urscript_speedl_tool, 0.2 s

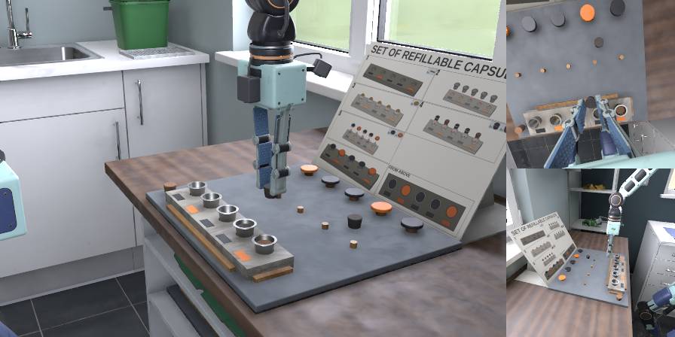R 27 315 832, 1 100 0, 56 0 -83, 23. Camera 424, 0 34 94, 100 0 0

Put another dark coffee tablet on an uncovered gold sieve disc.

speedl(in_tool([-0.100, -0.143, -0.009, 0.00, 0.00, 0.00]), a=5)
rq_move(213)
